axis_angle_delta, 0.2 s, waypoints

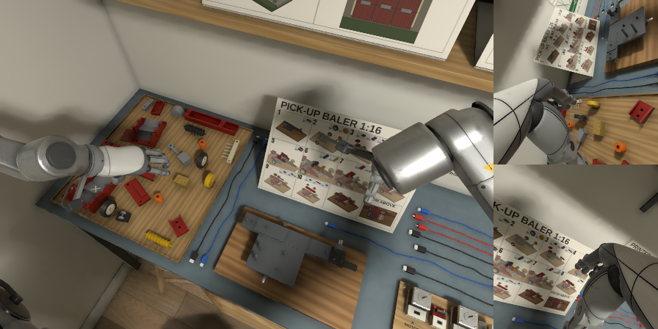R 687 -54 308, 0 0 -100, 100 0 0, 104, tips 9 -10 133, 25 112 135, 6 113 135, -11 113 131. L 403 412 217, 16 26 -95, -84 54 1, 104, tips 9 10 133, 25 -112 135, 6 -113 135, -11 -113 131. Base. Camera 274 -42 852, 42 35 -84, 61 -79 -2

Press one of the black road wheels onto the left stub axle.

right position: 0.0 0.0 0.0
left position: -0.9 0.1 -1.3; rotation: -0.49 0.14 0.86 15.0
base: 0.0 0.0 0.0
